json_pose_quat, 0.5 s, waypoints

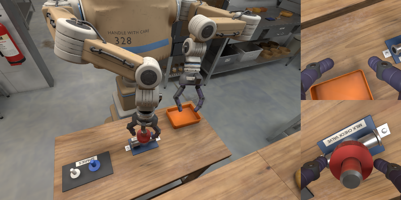R 445 -86 79, 0 0 -100, 50 86 0, 64, tips 0 -41 145, 0 40 146. L 440 106 169, 54 -20 -82, -34 -94 0, 47, tips 0 32 146, 0 -32 147. Base. Camera 721 -211 627, -60 30 -74, 38 92 7
{"right": {"position": [0.445, -0.086, 0.079], "rotation": [0.001, -0.260, -0.966, 0.001], "gripper": 0.064, "thumb": [0.000, -0.041, 0.145], "index": [0.000, 0.040, 0.146]}, "left": {"position": [0.440, 0.106, 0.169], "rotation": [0.053, 0.939, -0.165, 0.297], "gripper": 0.047, "thumb": [0.000, 0.032, 0.146], "index": [0.000, -0.032, 0.147]}, "base": [0.000, 0.000, 0.000]}

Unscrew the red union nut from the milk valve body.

{"right": {"position": [0.445, -0.085, 0.080], "rotation": [-0.001, -0.744, -0.668, 0.000]}, "left": {"rotation": [0.052, 0.939, -0.165, 0.297], "index": [0.000, -0.031, 0.147]}}
